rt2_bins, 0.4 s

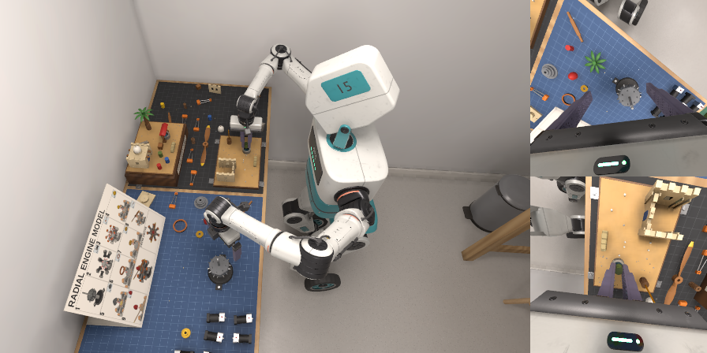R 375 -250 76, 0 -1 -100, 99 -14 0, 16. L 481 240 167, 0 0 -100, -59 81 0, 128. Base. Camera 426 681 1314, -8 -52 -85, -100 9 4

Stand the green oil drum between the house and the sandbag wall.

0 136 190 115 128 128 128 238 128 128 128 128 128 128 0 128 128 128
